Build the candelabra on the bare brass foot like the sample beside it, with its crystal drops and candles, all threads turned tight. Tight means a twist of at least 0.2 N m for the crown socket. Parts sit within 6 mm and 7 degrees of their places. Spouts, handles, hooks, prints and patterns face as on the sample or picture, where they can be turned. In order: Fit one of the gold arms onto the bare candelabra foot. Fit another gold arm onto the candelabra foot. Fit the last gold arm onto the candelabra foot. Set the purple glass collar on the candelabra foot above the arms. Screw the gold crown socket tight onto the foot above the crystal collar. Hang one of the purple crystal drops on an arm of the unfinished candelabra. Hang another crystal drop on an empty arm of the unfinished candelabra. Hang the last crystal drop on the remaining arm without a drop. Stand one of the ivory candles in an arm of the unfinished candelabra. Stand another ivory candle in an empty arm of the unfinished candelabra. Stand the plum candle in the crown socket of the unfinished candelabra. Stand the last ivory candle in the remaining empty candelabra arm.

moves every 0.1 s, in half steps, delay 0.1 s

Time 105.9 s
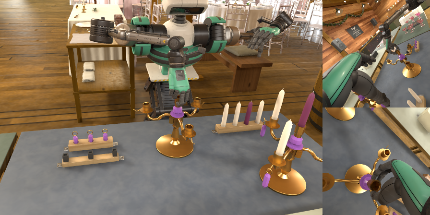C529 R525619483491592537526538411026t510525624i525565625m505567624r490543556l478542551e444565521 L610581533463586466563551559096t515512623i521394624m504394625r487393622l472396602e651590636

Rt518533488i497487496
R503500499500500500500
hold
R503500499
R503500499t518533487i496486495m500486495
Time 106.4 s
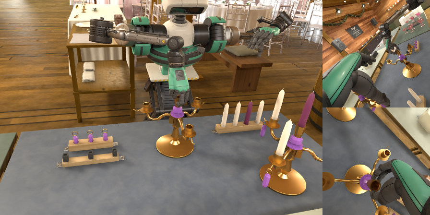C529 R524619482491593537527538411026t511525624i525565625m505567624r490543556l478542551e444565521 L610581533463586466563550559096t515512623i521394624m504394625r487393622l472396602e651590636

Rt514526492i497489497m500490497
Rt505509498i499496499m500496499
Rt500499500i501500500m500501500
Rt500499500i500501500m500502500
Rt501499500i500502500m500503500
Rt502499500i500503500m500503500
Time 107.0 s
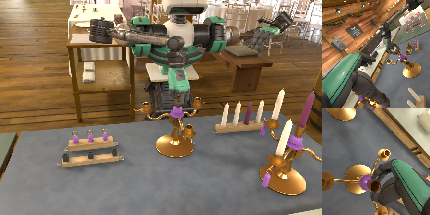C529 R525619482491592537526538411030t510522624i525566625m505568625r490543556l478542551e444565521 L610581533463586466563550559096t515512623i521394624m504394625r487393622l472396602e651590636

Rt502495500i500506500m500506500r500499501l500499501
Rt504490500i499511500m500511500r500499502
Rt504490500i499510500m501510500r500498506l501498505
Rt503495500m501505500r500499504
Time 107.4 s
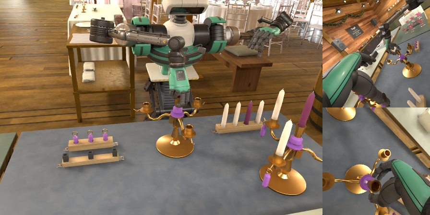C529 R525619482491592537526538411046t513515624i524575625m505577625r490542557l478541552e444565521 L610581533463586466563551559096t515512623i521394624m504394625r487393622l472396602e651590636

Rt501500500l501498504
Rr500498503l500499504
Rr500498503l500500504
Rr500499503
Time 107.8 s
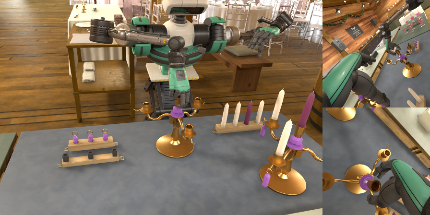C529 R525619482491592537526538411051t515513624i524579625m506580625r490540563l479539558e444565521 L610581533463586466563551559096t515512623i521394624m504394625r487393622l472396602e651590636

R500496500
R500480500501502503500r500501501
R497464496501500503500r500501501
R476466482494492499500r500501501
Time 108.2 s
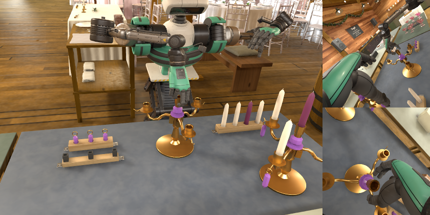C529 R525616482490592538525539411051t515513624i524579625m506580625r490540565l479539560e445564521 L610581533463586466563550559096t515512623i521394624m504394625r487393622l472396602e651590636

R450482463488480493500
R421510449483470490500
R403536444477464487500e417540543
R389552456475460484500e402546564
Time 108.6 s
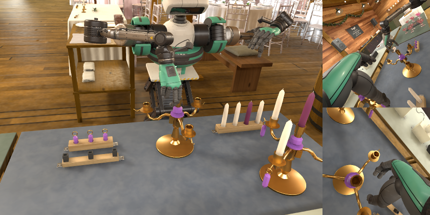C529 R513615473490596527541529413051t515513624i524579625m506580625r490540566l479539560e437567525 L610581533463586466563551559096t515512623i521394624m504394625r487393622l472396602e651590636

R383554476474458481500
R379556492475456479500
R377556502476456477500
R377558511476456477500
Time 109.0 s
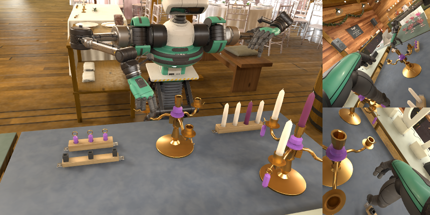C529 R488627468498600506569506427051t515513624i524579625m506580625r490540566l479539560e416578541 L610581533463586466563551559096t515512623i521394624m504394625r487393622l472396602e651590636

R377558518479456477500
R380554534481458476500
R388550549483460477500
R403544558485466478500
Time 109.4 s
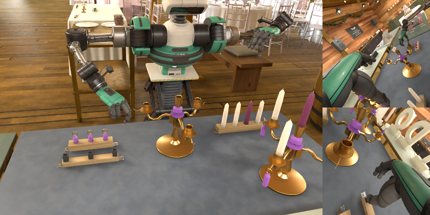C529 R462639473515599494586483452051t515513624i524579625m506579625r490540566l479539560e405585561 L610581533463586466563551559096t515512623i521394624m504394625r487393622l472396602e651590636

R422538557490470481500
R451538539495480488500
R478536520498490495500
R494524506
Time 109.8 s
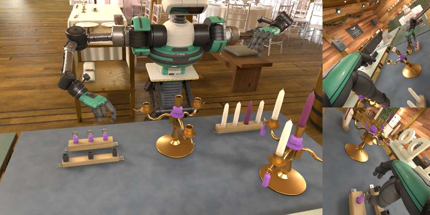C529 R448648483528596490590470469051t515513624i524579625m506579625r490540566l479539560e403586571 L610581533463586466563551559096t515512623i521394624m504394625r487393622l472396602e651590636

R499508502500498500500
hold
hold
R498514492500498500500t500503500i500497500m500498500
R495532484498496499500t500505500i500495500m500496500
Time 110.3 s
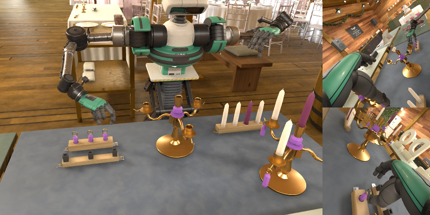C529 R448650483528595491591470470051t515513624i524579625m506579625r490540566l479539560e403587570 L610581533463586466563551559096t515512623i521394624m504394625r487393622l472396602e651590636

R496548486m500496500
R498554495t500505500i500495500m500496500
R502552501t500504500i500496500m500496500
R501542503t500504500i500496500m500496500
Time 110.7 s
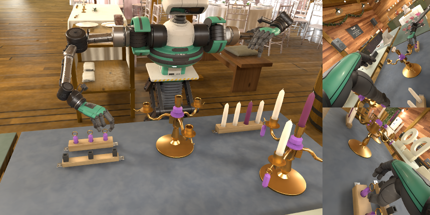C529 R447659481529595491591469472041t515518624i524574625m506575625r490540566l479539560e404587564 L610581533463586466563550559096t515512623i521394624m504394625r487393622l472396602e651590636

R499524502t500504500i500496500m500496500
R498508499t500504500i500496500m500496500
Rt500504500i500496500m500496500
Rt500504500i500496500m500496500
